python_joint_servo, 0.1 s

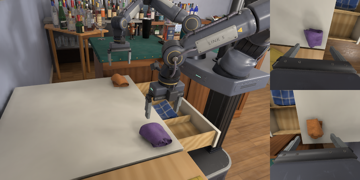R joints 38 50 45 94 -60 62 -56, 500 -265 923, 0 5 -100, 100 -4 0, 108. L joints 31 49 37 90 -54 60 -64, 520 253 922, 0 -5 -100, -100 3 0, 107. Torso joints 584. Base. Camera 837 680 1301, -37 -79 -49, -91 41 4
right.servo_j([0.669, 0.866, 0.785, 1.641, -1.044, 1.081, -0.985])
right.gripper.move(0.108)
left.servo_j([0.540, 0.862, 0.643, 1.563, -0.936, 1.039, -1.111])
left.gripper.move(0.107)
torso.move(0.584)
base.move(0.000, 0.000, 0.000)

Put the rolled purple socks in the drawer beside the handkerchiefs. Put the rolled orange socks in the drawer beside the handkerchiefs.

right.servo_j([0.665, 0.900, 0.764, 1.641, -1.072, 1.056, -1.001])
left.servo_j([0.532, 0.895, 0.618, 1.561, -0.966, 1.011, -1.062])
